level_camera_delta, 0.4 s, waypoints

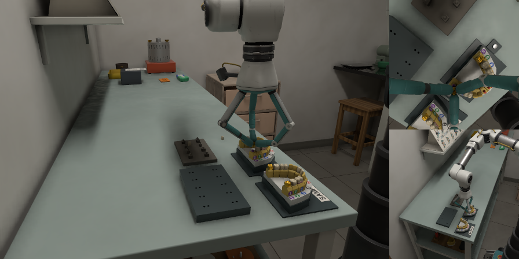R 127 269 550, 2 100 -1, 92 -1 40, 6, tips 0 -9 167, 9 5 167, -8 5 167. Base. Camera 311, 0 36 93, 100 1 0

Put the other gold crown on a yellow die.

R500508500500500500494t500502499i497498499m503499499 B500501500
